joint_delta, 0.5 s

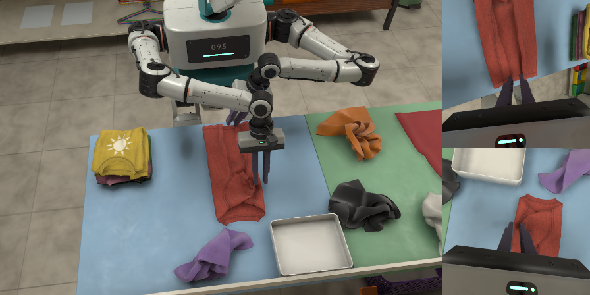R joints 106 -4 -101 72 -90 79 -104, 537 79 49, 33 -1 -94, 0 -100 1, 18. L joints 89 41 -78 135 -84 75 -85, 294 28 47, 0 -41 -91, 0 -91 41, 18. Torso joints 211. Base. Camera 1194 -113 1115, -60 7 -80, 12 99 -1

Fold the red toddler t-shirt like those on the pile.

R514536530524523502496500 L552489512477564585496500 T501
